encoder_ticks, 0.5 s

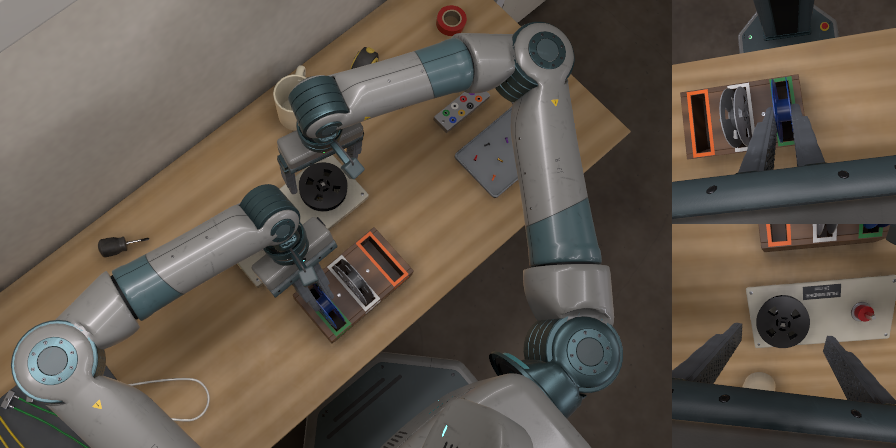R joints 98 38 -84 111 -81 98 -95, 554 -168 143, 0 0 -100, 20 98 0, 108. L joints 101 14 -97 110 122 -80 93, 387 -29 97, -41 -1 -91, -2 100 0, 19. Torso joints 585. Base. Camera 219 76 1265, 21 -17 -96, -63 -78 0
3158,2479,1097,3305,1130,3165,968,108,3194,2206,946,3305,3439,1136,3107,19,585,0,0,2048

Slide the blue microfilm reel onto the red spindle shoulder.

3157,2479,1097,3305,1129,3165,968,108,3258,2288,986,3352,3440,1202,3181,0,586,0,0,2048
